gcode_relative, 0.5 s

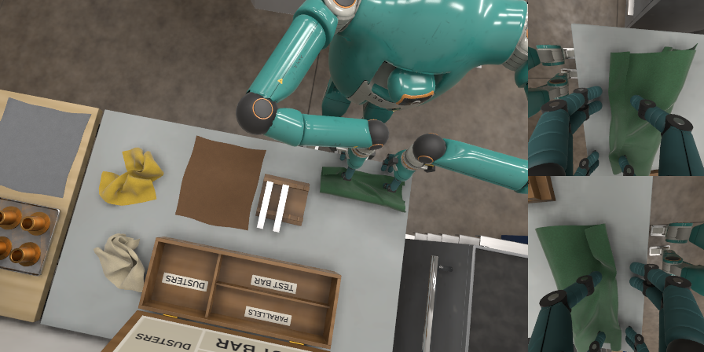R 337 -72 874, 14 0 -99, -99 0 -14, 39, tips 0 -29 145, 12 27 146, -12 27 146. L 346 65 875, 14 -1 -99, 99 -1 14, 39, tips 0 29 145, 12 -27 147, -12 -27 146. Base. Camera 577 -295 1804, -16 -3 -99, -20 98 0

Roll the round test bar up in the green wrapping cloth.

T1 G91 G1 X-13.2 Y0.3 Z4.4 A0.2 B6.4 C0.0 S38.6
T2 G91 G1 X-13.9 Y0.0 Z5.0 A-0.1 B6.4 C0.0 S38.4
